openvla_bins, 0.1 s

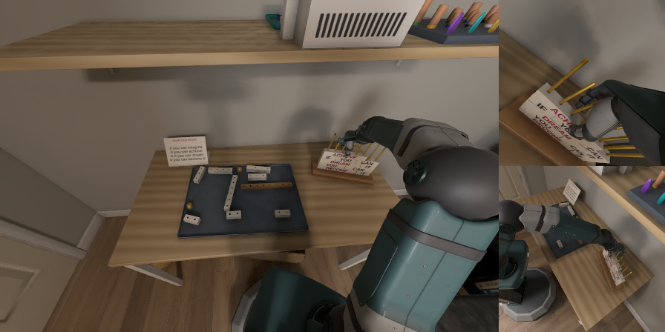R 439 -69 758, 12 66 74, 23 -74 63, 34, tips 15 22 124, 24 72 126, 7 72 125. Base. Head 26 49. Camera 1437, 0 -66 -75

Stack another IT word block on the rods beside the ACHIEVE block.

128 123 122 128 128 128 92 128 128 128 128 128 128 128 128 128 128 128 128 128 128
